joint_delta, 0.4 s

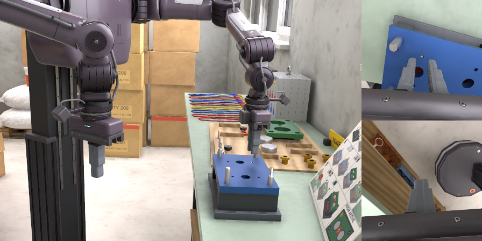R joints 104 71 -122 122 -72 -6 49, 370 -301 166, 0 0 -100, -100 0 0, 0. L joints 91 25 -114 75 -67 7 2, 554 151 132, 0 0 -100, 65 -76 0, 18. Torso joints 844. Base. Camera 919 -878 491, -50 83 -26, 85 52 3

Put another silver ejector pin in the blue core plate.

R501500501501499500502501 L563663498687470477507508 B500500500
